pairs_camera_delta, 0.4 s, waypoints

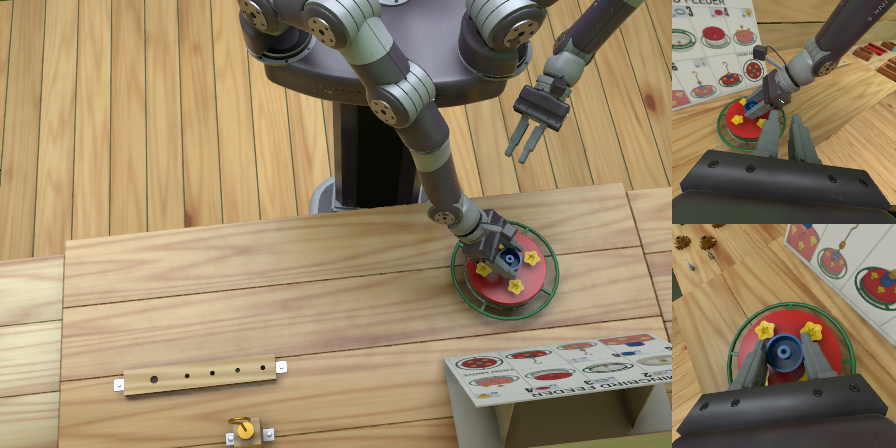R 350 72 1618, 66 50 56, -33 86 -38, 47. L 346 -134 1552, -47 88 10, -84 -48 25, 18. Base. Camera 1589, -2 -41 -91

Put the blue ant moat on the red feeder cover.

R: position x=-5 y=-2 z=+5 rotation rx=+0.3 ry=-0.4 rz=+0.2 grip=-10 | L: position x=+0 y=+0 z=+0 rotation rx=+0.0 ry=+0.1 rz=+0.0 | base forward=+0 left=+0 turn_left=+0.0
